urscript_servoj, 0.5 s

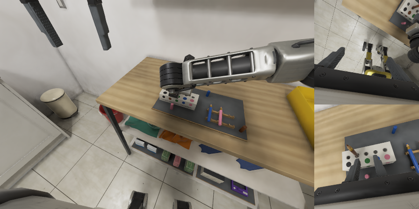R joints 99 11 -106 102 -127 88 -70, 511 -24 111, 67 -18 -72, -26 -97 0, 34. L joints 140 50 -104 104 -53 106 -124, 354 220 339, 0 0 -100, 0 -100 0, 110. Torso joints 407. Base. Camera 119 13 420, 68 11 -73, 16 -99 0
servoj([1.7200, 0.1995, -1.8581, 1.7756, -2.2219, 1.5313, -1.2136]) # right
rq_move(175) # right
servoj([2.4413, 0.8694, -1.8144, 1.8156, -0.9235, 1.8518, -2.1682]) # left
rq_move(0) # left
set_torso([0.407])
set_base([0.000, 0.000, 0.0000])

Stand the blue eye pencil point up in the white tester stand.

servoj([1.7067, 0.4160, -1.7429, 1.7553, -1.8738, 1.4554, -1.4996]) # right
servoj([2.4415, 0.8685, -1.8144, 1.8154, -0.9236, 1.8520, -2.1678]) # left
set_base([0.000, 0.000, -0.0002])
